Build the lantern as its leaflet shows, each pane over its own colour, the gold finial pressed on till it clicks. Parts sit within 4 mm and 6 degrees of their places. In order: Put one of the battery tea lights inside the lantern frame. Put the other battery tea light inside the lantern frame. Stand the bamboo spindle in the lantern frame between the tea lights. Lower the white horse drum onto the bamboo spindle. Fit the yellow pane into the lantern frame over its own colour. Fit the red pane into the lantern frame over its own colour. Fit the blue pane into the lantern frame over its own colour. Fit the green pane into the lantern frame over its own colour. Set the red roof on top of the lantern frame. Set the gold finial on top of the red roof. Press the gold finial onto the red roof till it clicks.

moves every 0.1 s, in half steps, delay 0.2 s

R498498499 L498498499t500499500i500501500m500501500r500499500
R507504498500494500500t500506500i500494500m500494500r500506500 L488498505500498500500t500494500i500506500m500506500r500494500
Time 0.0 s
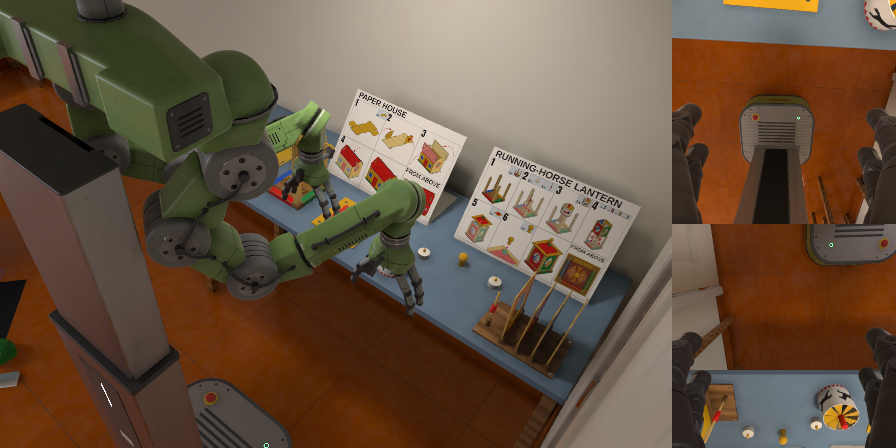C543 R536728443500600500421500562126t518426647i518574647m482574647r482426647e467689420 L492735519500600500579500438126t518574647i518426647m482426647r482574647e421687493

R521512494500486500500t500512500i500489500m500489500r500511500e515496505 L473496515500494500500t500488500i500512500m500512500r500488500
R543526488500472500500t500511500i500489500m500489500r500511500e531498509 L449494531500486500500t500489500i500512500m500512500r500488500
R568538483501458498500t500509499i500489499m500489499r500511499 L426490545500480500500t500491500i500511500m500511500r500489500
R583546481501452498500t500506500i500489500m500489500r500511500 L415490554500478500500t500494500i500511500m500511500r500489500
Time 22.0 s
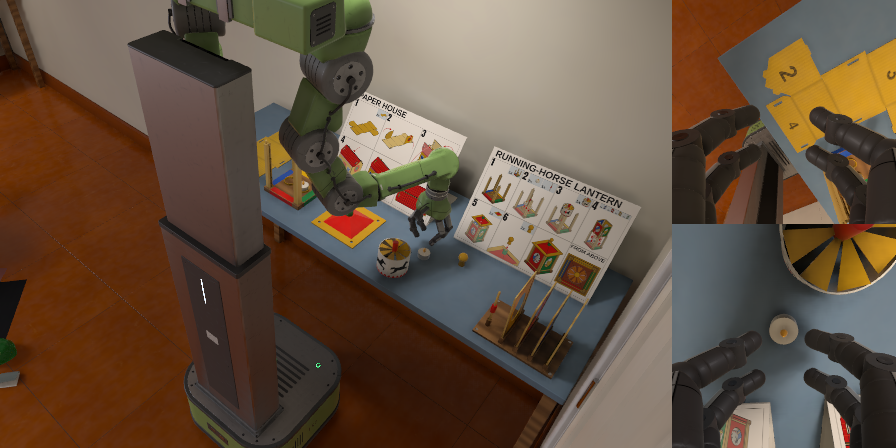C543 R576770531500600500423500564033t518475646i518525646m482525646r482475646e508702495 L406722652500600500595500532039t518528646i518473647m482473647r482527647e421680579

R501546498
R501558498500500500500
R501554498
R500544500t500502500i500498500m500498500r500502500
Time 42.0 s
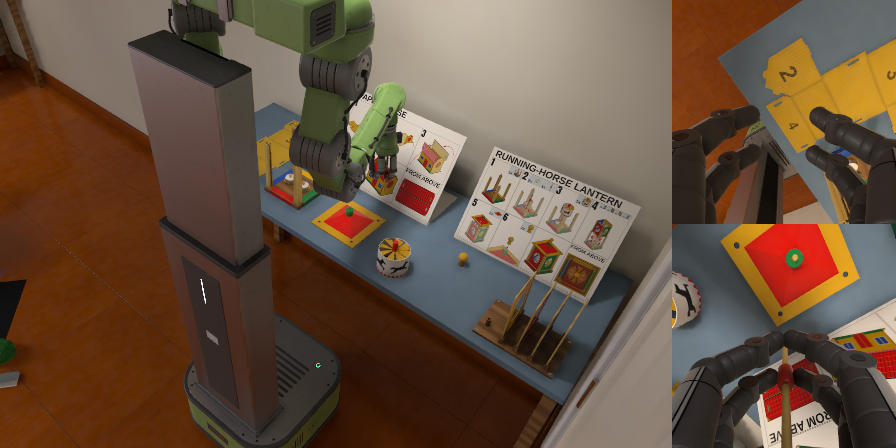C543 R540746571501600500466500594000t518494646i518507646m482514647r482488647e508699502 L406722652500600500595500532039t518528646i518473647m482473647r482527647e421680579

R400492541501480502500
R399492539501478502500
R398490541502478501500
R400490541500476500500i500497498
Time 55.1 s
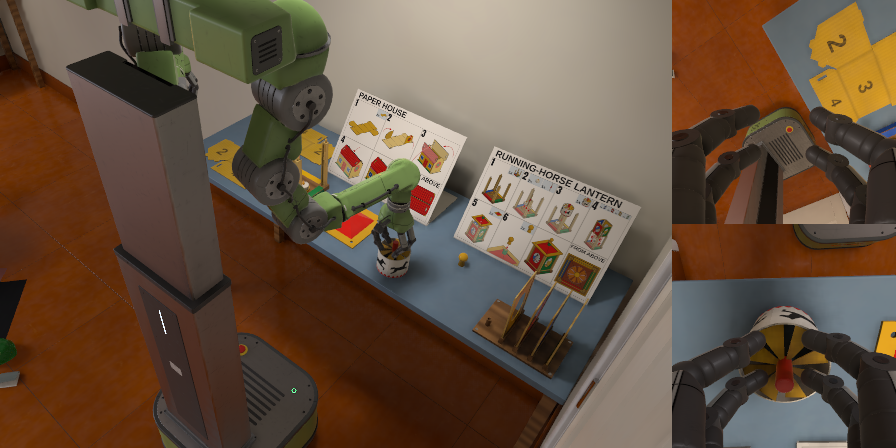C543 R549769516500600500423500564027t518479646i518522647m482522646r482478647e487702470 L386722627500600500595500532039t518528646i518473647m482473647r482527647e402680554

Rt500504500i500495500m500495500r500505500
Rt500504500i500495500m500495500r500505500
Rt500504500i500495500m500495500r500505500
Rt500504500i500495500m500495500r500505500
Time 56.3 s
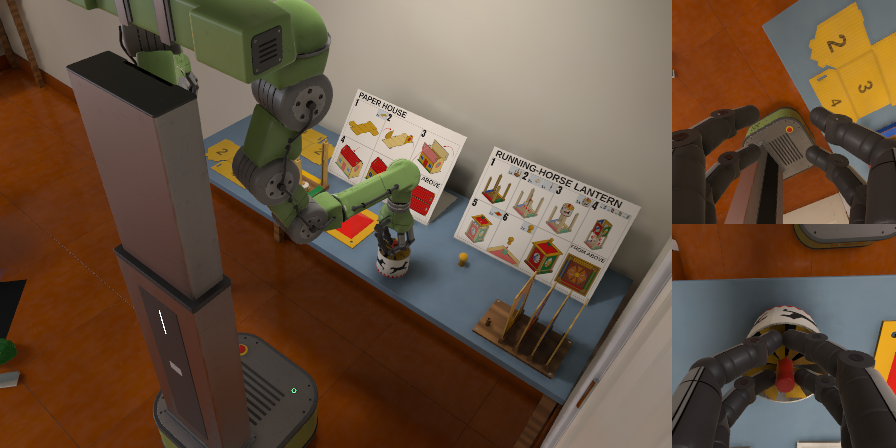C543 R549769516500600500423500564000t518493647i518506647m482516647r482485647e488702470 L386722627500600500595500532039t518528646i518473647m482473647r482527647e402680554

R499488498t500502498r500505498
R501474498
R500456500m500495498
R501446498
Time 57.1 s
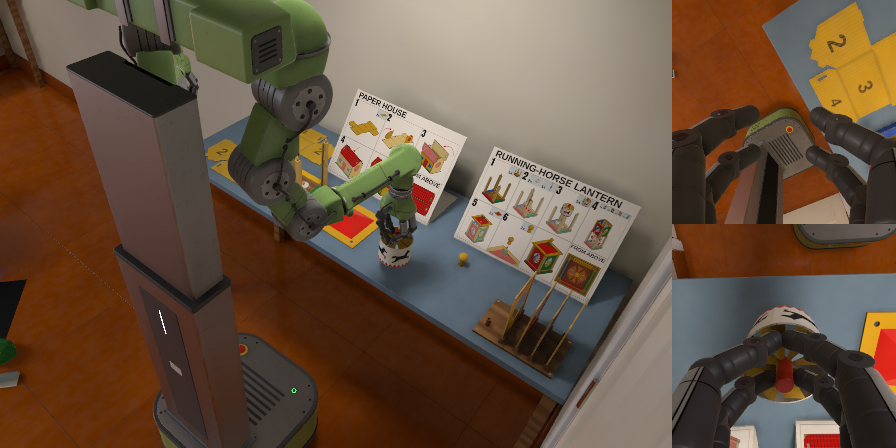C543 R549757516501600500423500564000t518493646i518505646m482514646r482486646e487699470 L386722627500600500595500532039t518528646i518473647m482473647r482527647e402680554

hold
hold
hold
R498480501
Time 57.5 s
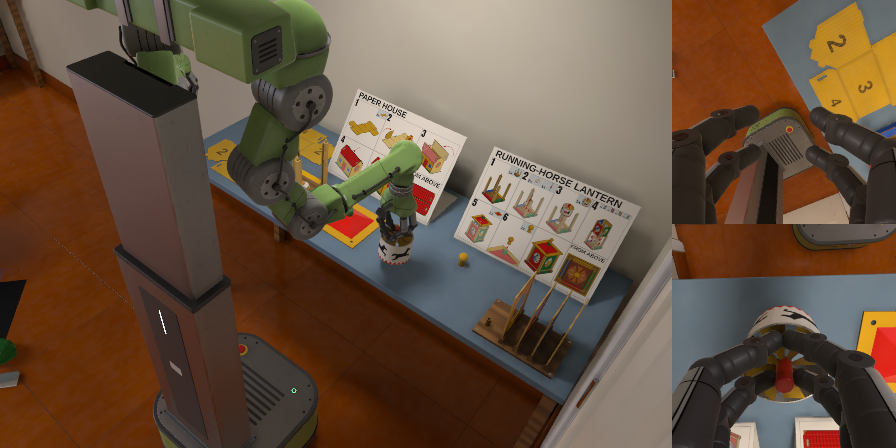C543 R549755516500600500423500564000t518493646i518505646m482514646r482486646e488699470 L386722627500600500595500532039t518528646i518473647m482473647r482527647e402680554

R496462507
R491450522
R485444537
R476448547
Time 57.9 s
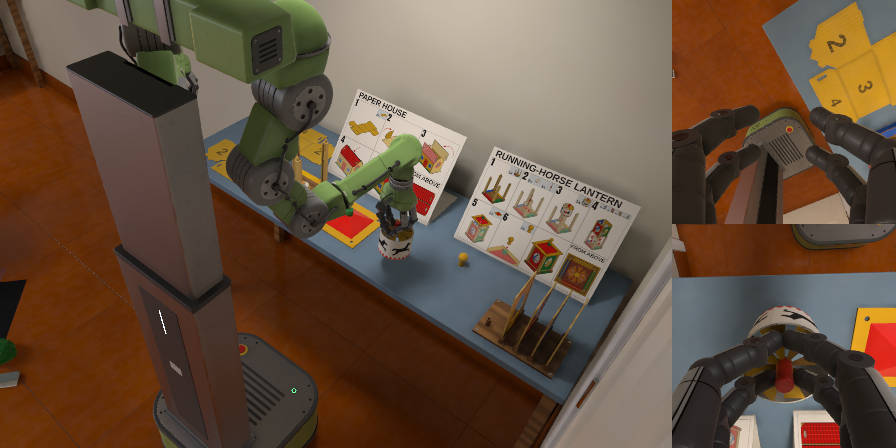C543 R549750518501600500423500564000t518493646i518505646m482514646r482486646e488698470 L386722627500600500595500532039t518528646i518473647m482473647r482527647e402680554

R465456554
R451462561i500497498
R438464567t500502498
R431466571t500502499
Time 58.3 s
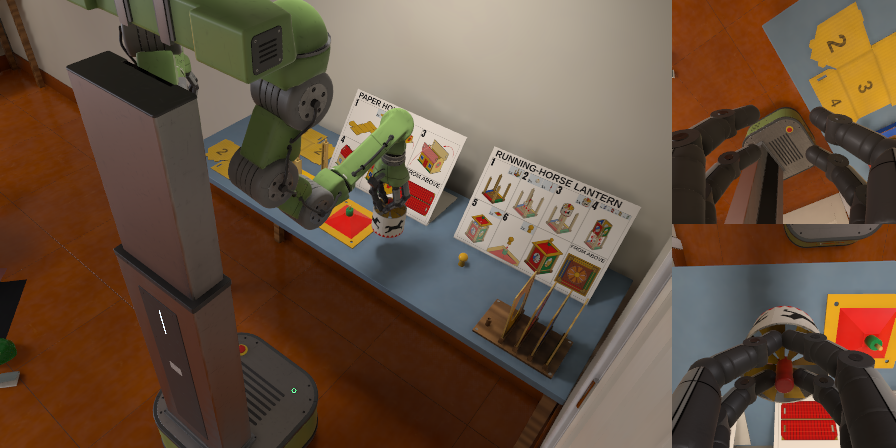C543 R541738531501600500423501564000t518493646i518505646m482514646r482486646e491694475 L386722627500600500595500532039t518528646i518473647m482473647r482527647e402680554

R429466571
R427468570
R428466573e501472540
R429468571e500462544
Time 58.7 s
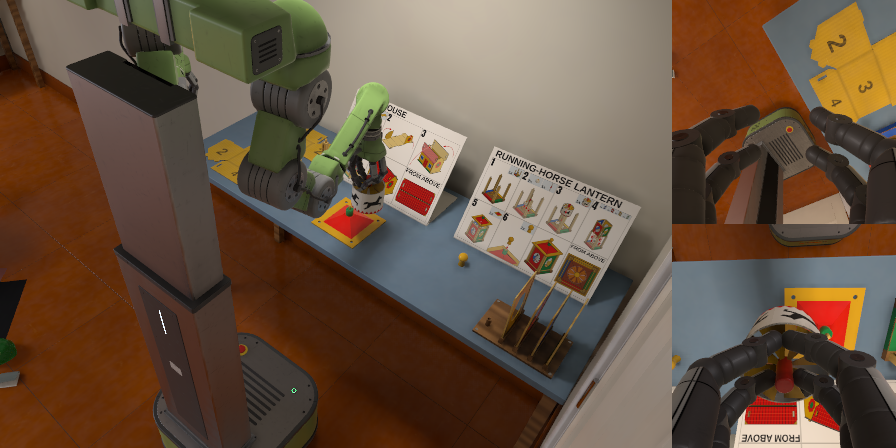C543 R527732545501600499423501564000t518492646i518506646m482514646r482486646e491692479 L386722627500600500595500532039t518528646i518473647m482473647r482527647e402680554

R429466571501500502500e498464549
R429466571e495466553
R430466573e493468558
R430466573i500496498e489472564
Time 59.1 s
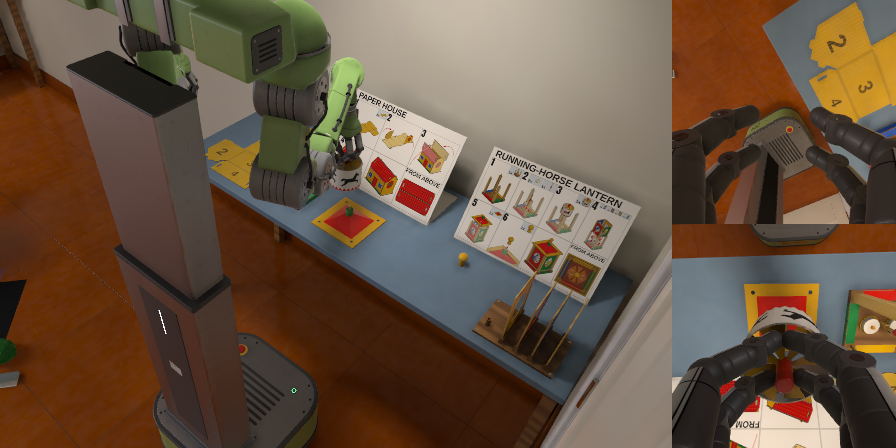C543 R511725562501600499423501564000t518493646i518506646m482514646r482486646e491685489 L386722627500600500595500532039t518528646i518473647m482473647r482527647e402680554

R430466573e487466565
R432468574e484464568
R434466574i500496499
R434468574
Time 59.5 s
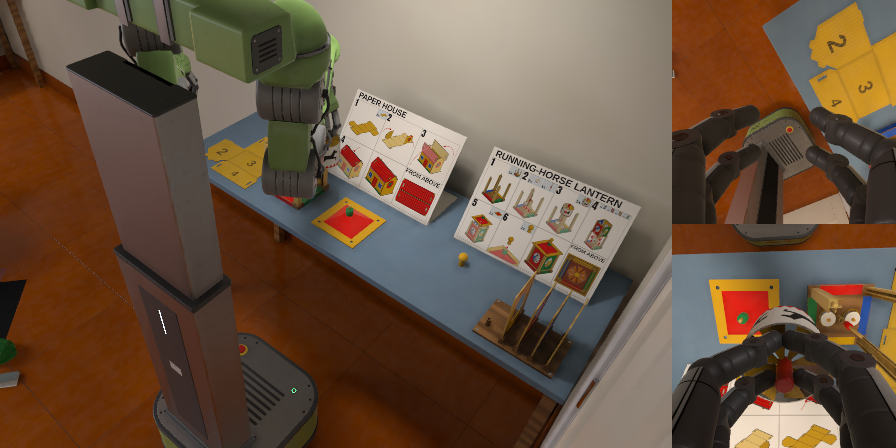C543 R495718579501600499423501564000t518493646i518505646m482514646r482486646e489678503 L386722627500600500595500532039t518528646i518473647m482473647r482527647e402680554

R435472572
R443484565
R455500553
R474516532
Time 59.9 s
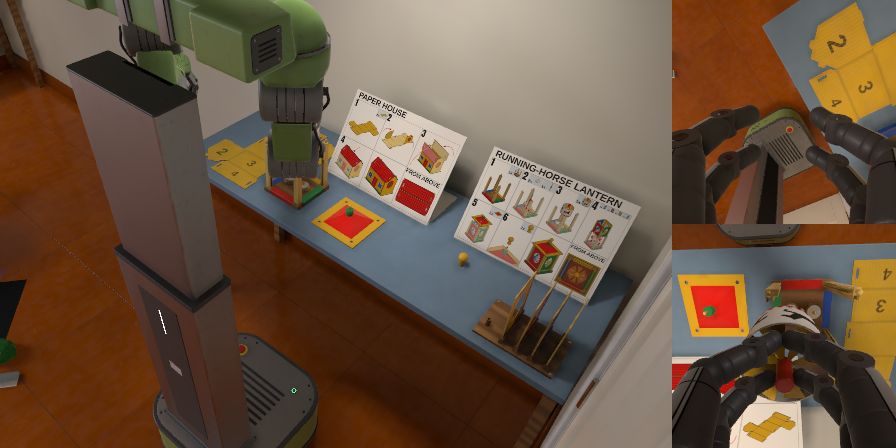C543 R480712595501600499423501564000t518492646i518505646m482514646r482486646e483670519 L386722627500600500595500532039t518528646i518473647m482473647r482527647e402680554

R490524512
R499516502
hold
hold
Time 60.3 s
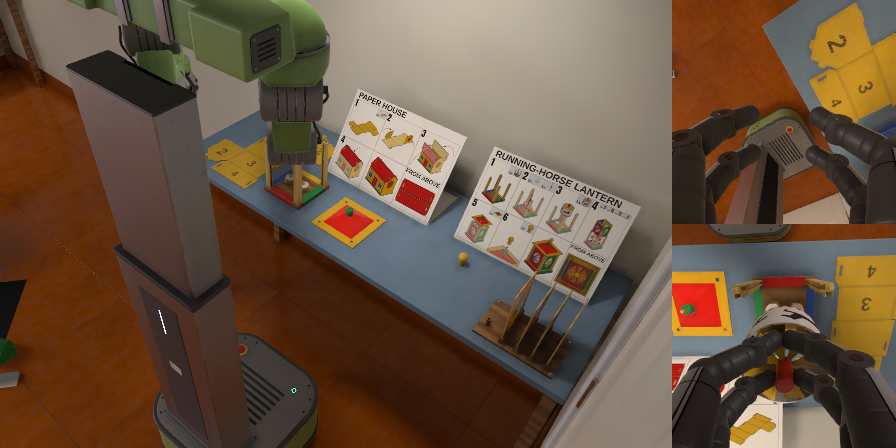C543 R475715602500600499423501564000t518492646i518505646m482514646r482486646e480669527 L386722627500600500595500532039t518528646i518473647m482473647r482527647e402680554

R501500496
hold
hold
hold
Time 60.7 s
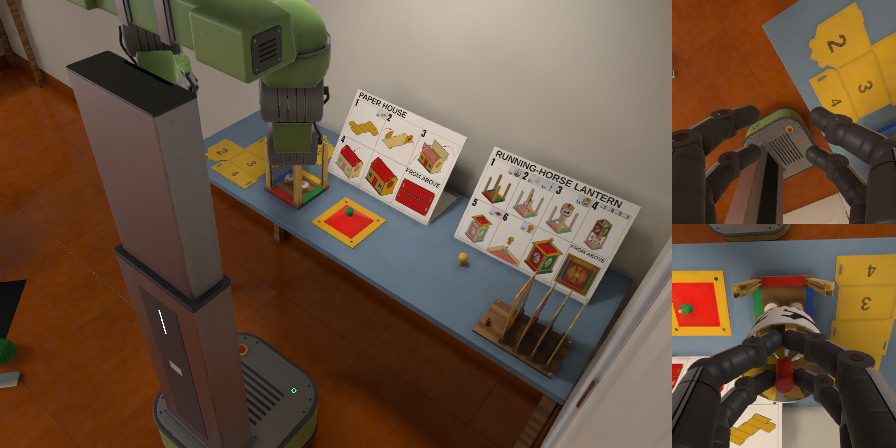C543 R475715602500600500423500564000t518492646i518505646m482514646r482486646e480670527 L386722627500600500595500532039t518528646i518473647m482473647r482527647e402680554

R503500497
hold
R501498496
hold
hold
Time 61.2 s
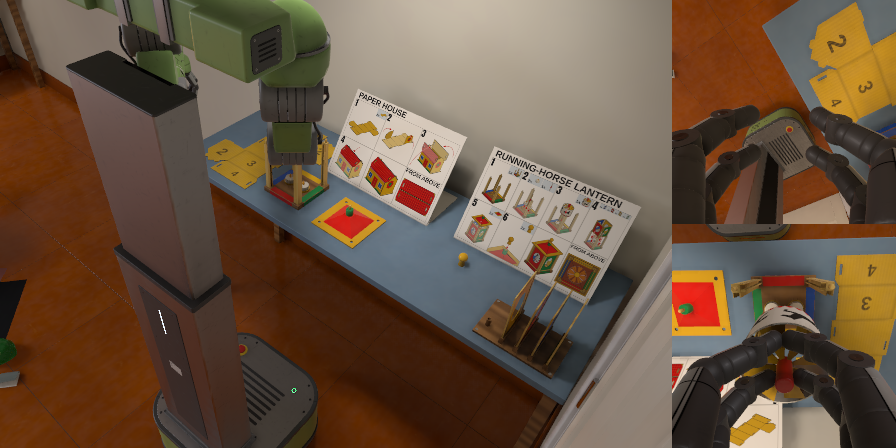C543 R475716602500600500423500564000t518492646i518505646m482514646r482486646e480670527 L386722627500600500595500532039t518528646i518473647m482473647r482527647e402680554

R499514496
R499536496
R501562496
R501582496
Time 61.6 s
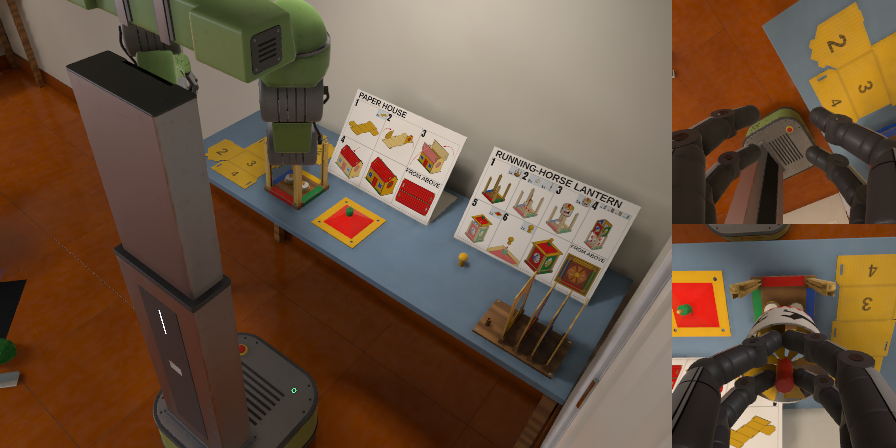C543 R475720602500600500423500564000t518492646i518505646m482514646r482486646e480672526 L386722627500600500595500532039t518528646i518473647m482473647r482527647e402680554

R501592496
R501590498
R499570498
R499548498
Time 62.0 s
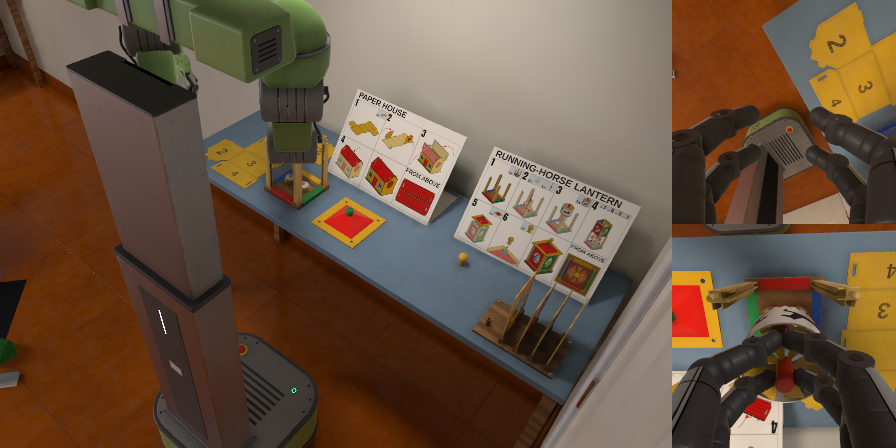C543 R475739602500600499423501564000t518492646i518505646m482514646r482486646e480680525 L386722627500600500595500532039t518528646i518473647m482473647r482527647e402680554

R501534498
R501528496
R501524496
R501522496
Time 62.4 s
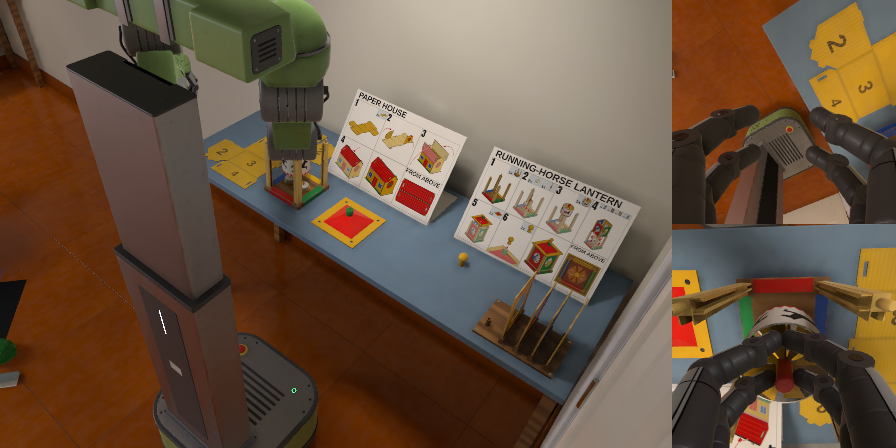C543 R475748602500600499423500564000t518492646i518505646m482514646r482486646e480682525 L386722627500600500595500532039t518528646i518473647m482473647r482527647e402680554

R501520496
R501518496
R501510498
hold
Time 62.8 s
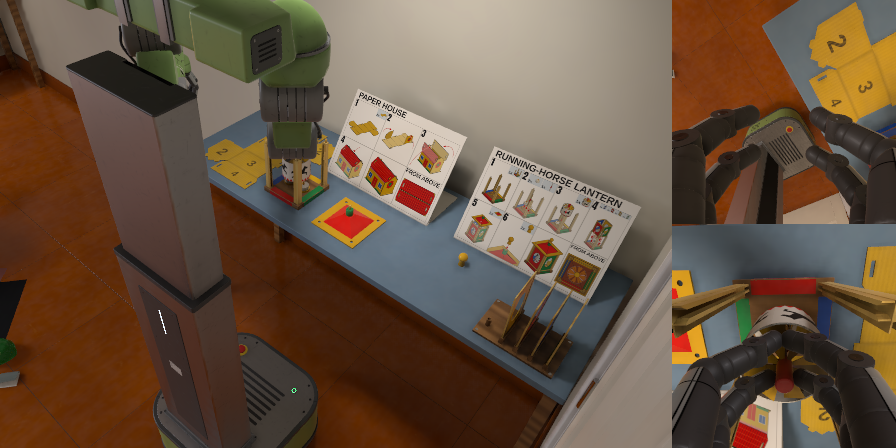C543 R475753602500600500423500564000t518492646i518505646m482514646r482486646e480683525 L386722627500600500595500532039t518528646i518473647m482473647r482527647e402680554

R501500496
hold
Rt500502499i500497499
R501498496t500498499i500502499m500498499r500502499
R501496496t500491500i500510500m500503500r500497500
Rt500488500i500515500m500506500r500494500
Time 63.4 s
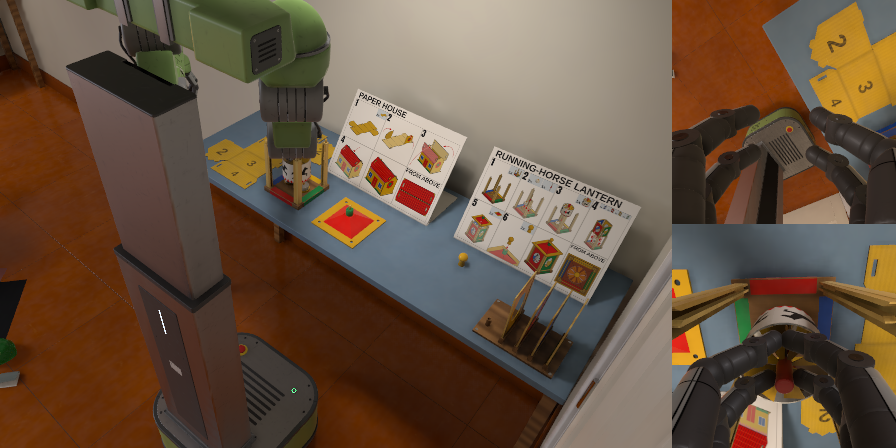C543 R475754602500600500423500564000t518492646i518506646m482514646r482486646e481683525 L386722627500600500595500532039t518528646i518473647m482473647r482527647e402680554

Rt500489501m500507500r500494500
R499498498i500508501r500495501
Rm500502500
hold
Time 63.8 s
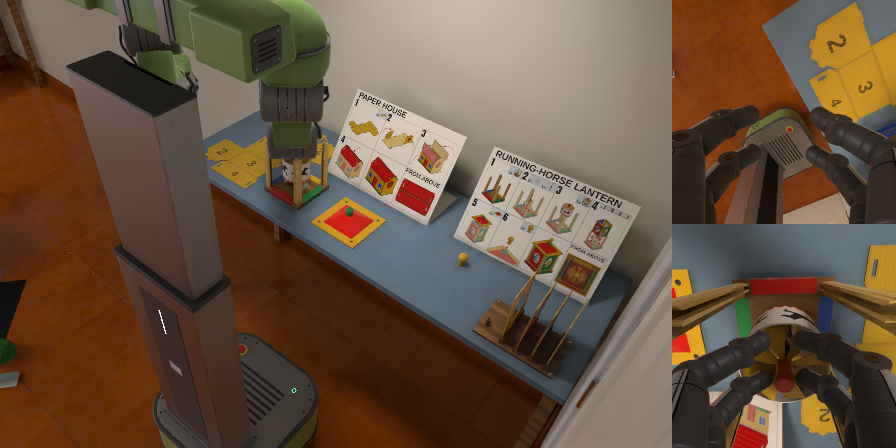C543 R475754602500600500423500564020t518481646i518517646m482519646r482481646e481683525 L386722627500600500595500532039t518528646i518473647m482473647r482527647e402680554

hold
R501480496
R501460496t500503500i500497500m500498500r500504500
R507442492t500505500i500495500m500496500r500506500
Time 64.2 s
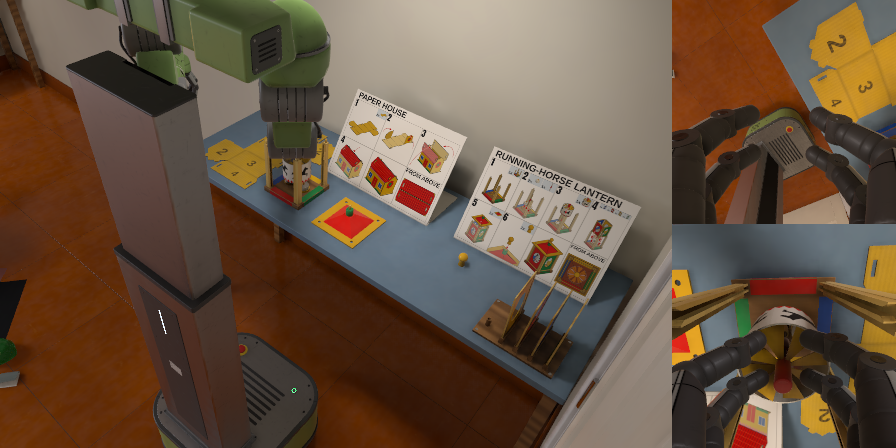C543 R475753602500600500423500564026t518479647i518520647m482521646r482479647e480683525 L386722627500600500595500532039t518528646i518473647m482473647r482527647e402680554

R514432481t500505500i500495500m500496500
R532436464t500504500m500496500e512494474
R550448444498500499500t500503499i500495498m500496499r500505498
R563466429t500506497i500490496m500491497r500510496
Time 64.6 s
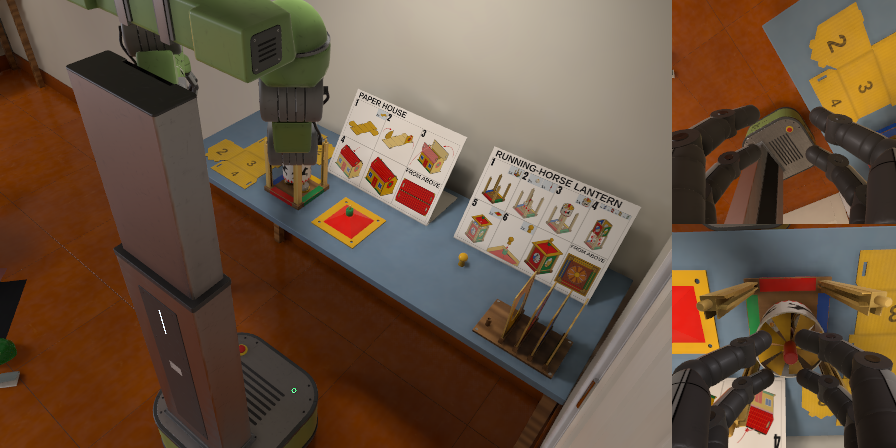C543 R477740599500600501423500564016t518484647i518516647m482518646r482484647e481682522 L386722627500600500595500532039t518528646i518473647m482473647r482527647e402680554

R569482420t500500501i500500501m500499500r500501500
R574490418t500498501i500503501m500501501r500497501
R576494420497500497500i500505502
R578498421t500499500
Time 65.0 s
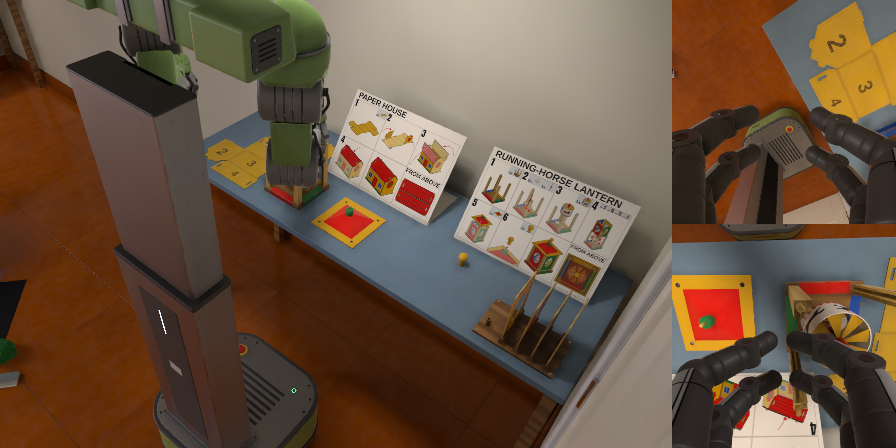C543 R491734584500600501423499564008t518487646i518511646m482513645r482489645e486685510 L386722627500600500595500532039t518528646i518473647m482473647r482527647e402680554

R578498421
R580496421
R580496421
R582498422497500497500
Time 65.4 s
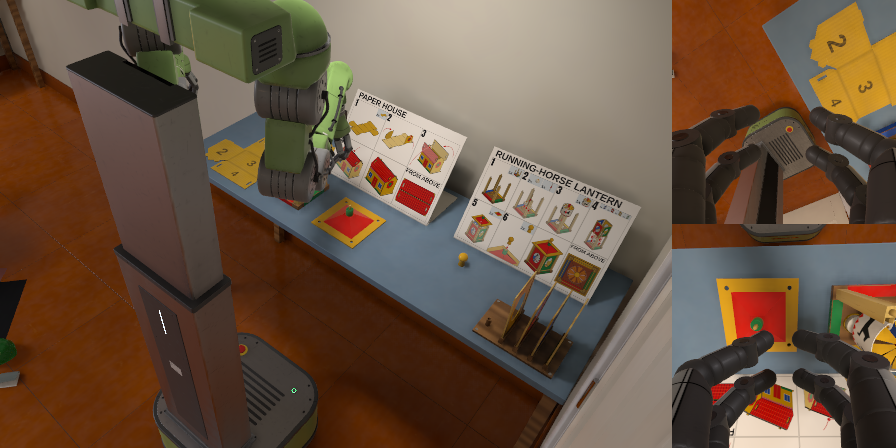C543 R510733565501600500423500564014t518485647i518515647m482515646r482485646e491688493 L386722627500600500595500532039t518528646i518473647m482473647r482527647e401680554

R581498424
R581498424
R583498424e505488470
R583498424
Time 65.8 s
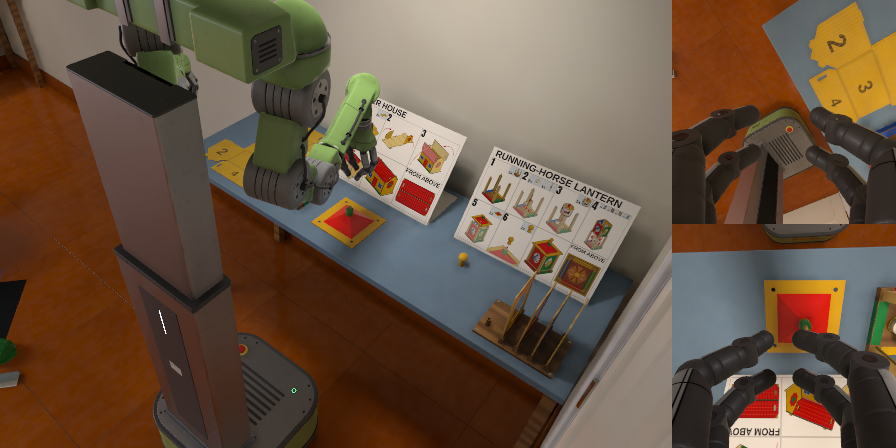C543 R525732551501600499423501564014t518485646i518515647m482515646r482485646e492688485 L386722627500600500595500532039t518528646i518473647m482473647r482527647e402680554

R581498424
R580498421497500497500
R576498418
R573498417
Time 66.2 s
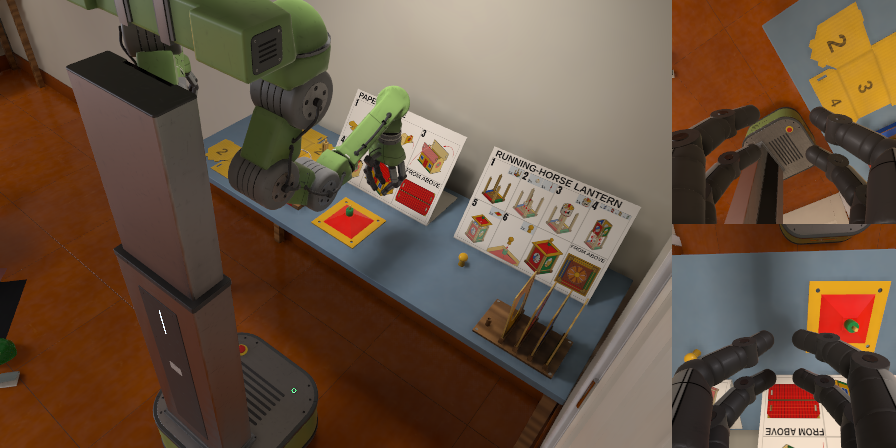C543 R543731535501600499423502564014t518485647i518515647m482515646r482485646e494686479 L386722627500600500595500532039t518528646i518473647m482473647r482527647e401680554

R569498416
R565498413
R561498407
R558496404497500497500
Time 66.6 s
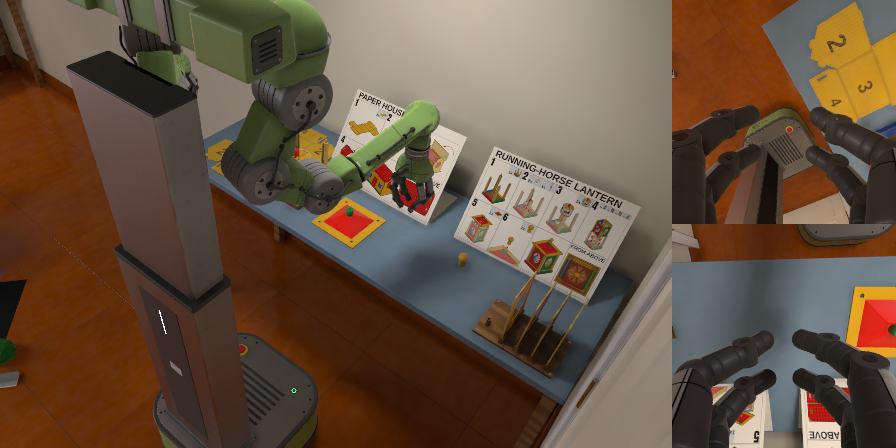C543 R561731515502600498423502564014t518485647i518515647m482515646r482485646e496685475 L386722627500600500595500532039t518528646i518473647m482473647r482527647e402680554

R554496403
R550496402
R549498400
R549498400e525486487
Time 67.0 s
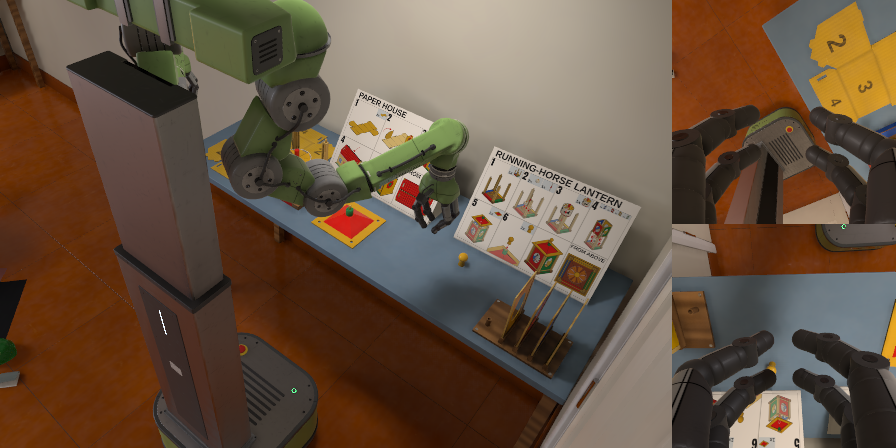C543 R573730494503600498423504564014t518485646i518515647m482515646r482485646e499684472 L386722627500600500595500532039t518528646i518473647m482473647r482527647e402680554

R548496402
R548494402
R550496402497500497500
R549496406
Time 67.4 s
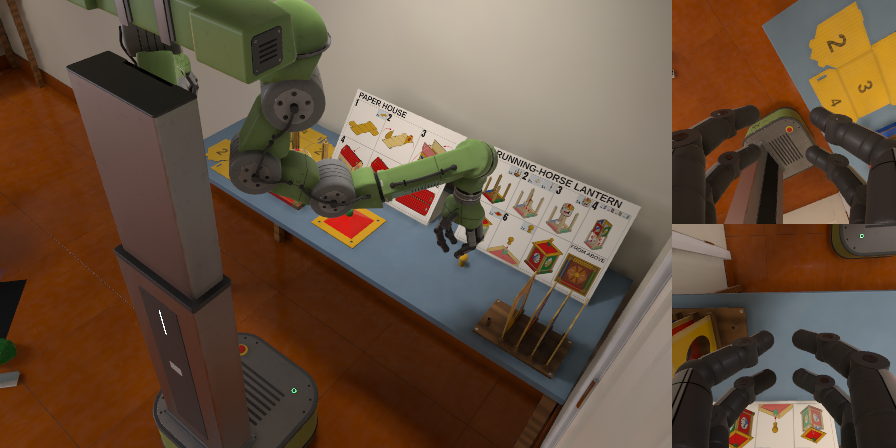C543 R582729476503600498423504564014t518485647i518515647m482515646r482485646e504682470 L386722626500600500595500532039t518528646i518473647m482473647r482527647e402680554

R545496413
R534498435
R523498459
R511498478
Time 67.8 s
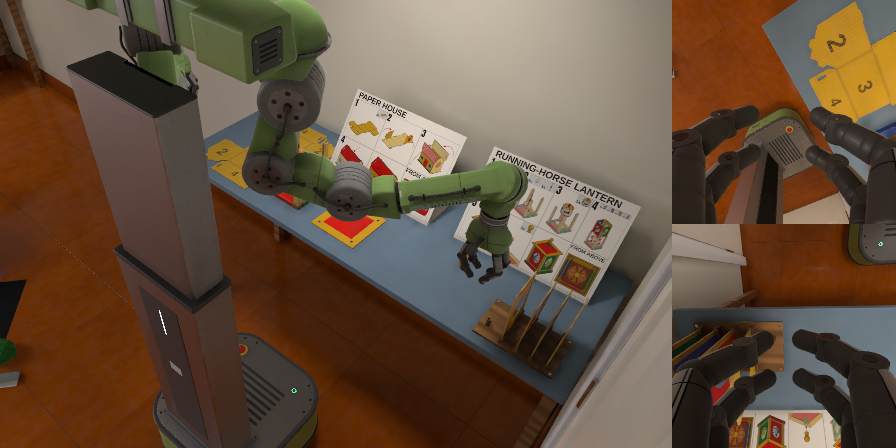C543 R592729456504600497423505564014t518485647i518515647m482515646r482485646e513680465 L386722626500600500595500532039t518528646i518473647m482473647r482527647e402680554

hold
hold
hold
R498498499
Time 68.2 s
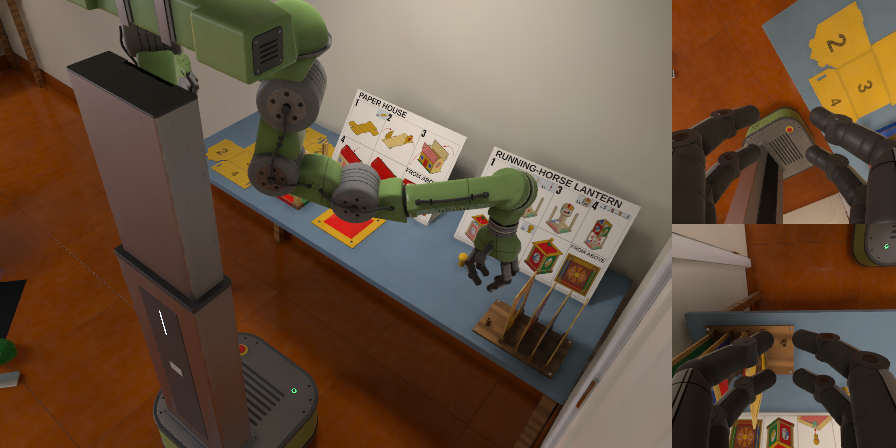C543 R595729452504600496423505563014t518485646i518515647m482515646r482485646e517679464 L386722626500600500595500532039t518528646i518473647m482473647r482527647e402680554

hold
R498498499
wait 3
B507495500
B520487500
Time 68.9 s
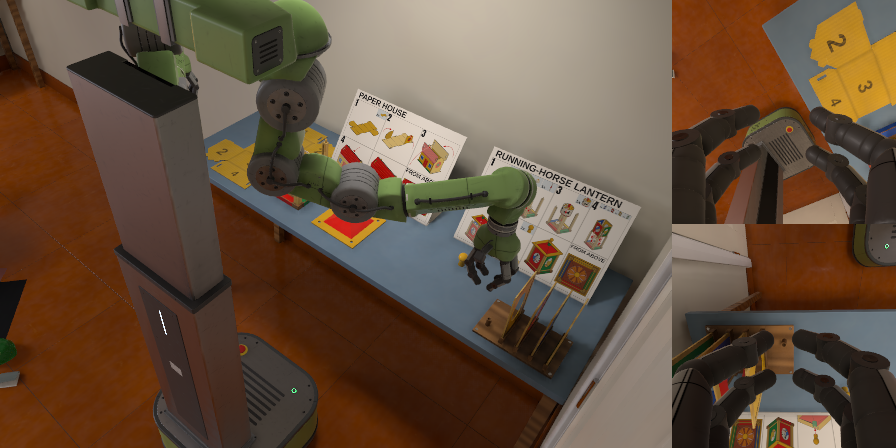C543 R594728453504600496423506563014t518485646i518515647m482515646r482485646e516679464 L386722626500600500595500532039t518528646i518473647m482473647r482527647e402680554

R504502501 B533479500
B540475500
B541474500
B536477500
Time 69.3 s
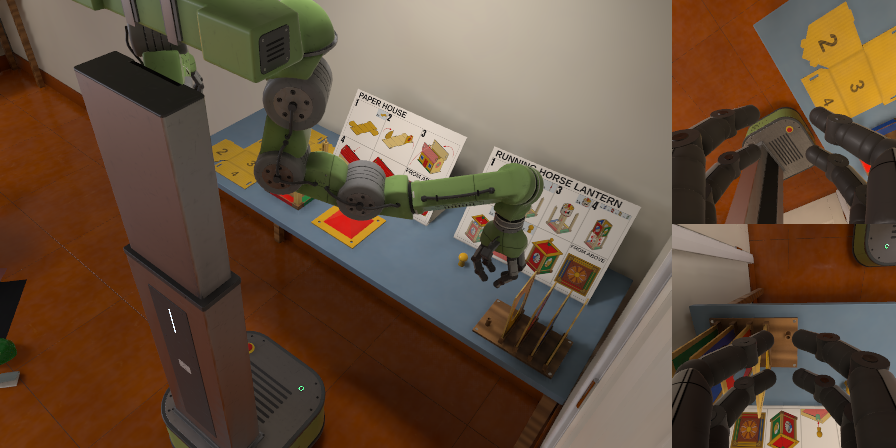C543 R601727455505600497423506564014t518485646i518515647m482515646r482485646e525679467 L393722628501600500595499532039t518528646i518473647m482473647r482527647e410680557

B526484500
B512493500
R476486491
hold
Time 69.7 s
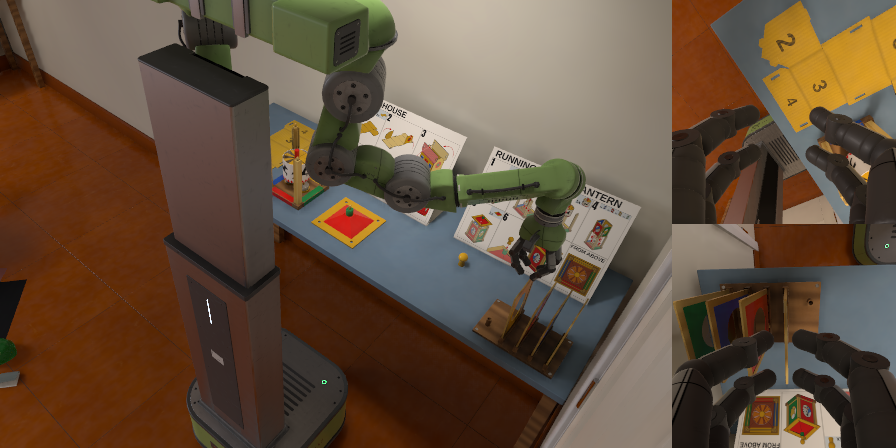C543 R623730463503600496423505563014t518485646i518515647m482515646r482485646e543679473 L416722637499600499595501532039t518528646i518473647m482473647r482527647e428680563

hold
hold
hold
hold
